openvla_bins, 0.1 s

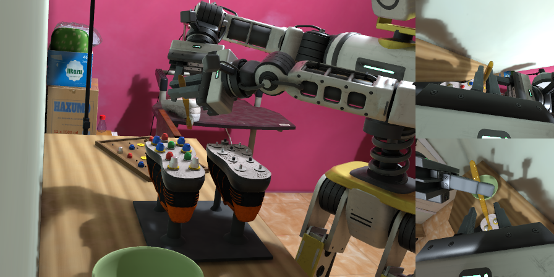R -41 -85 1041, -20 85 -48, -98 -14 16, 40. L -60 -94 1002, -84 8 54, 18 -89 41, 8. Base. Camera 1350, 12 -95 -28

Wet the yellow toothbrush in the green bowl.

130 120 133 128 128 128 93 128 128 128 128 128 128 0 128 128 128
